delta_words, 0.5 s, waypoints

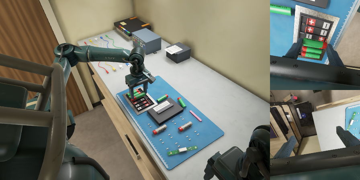R 150 395 84, 0 100 0, -48 0 88, 110. L -40 573 591, -5 100 -3, -86 -6 -50, 64. Base. Camera 634, -7 68 73, 99 10 0

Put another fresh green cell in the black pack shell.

R right 0 L left 3 down 5 near 3 cw 1 tipleft 1 close 10 B500500500
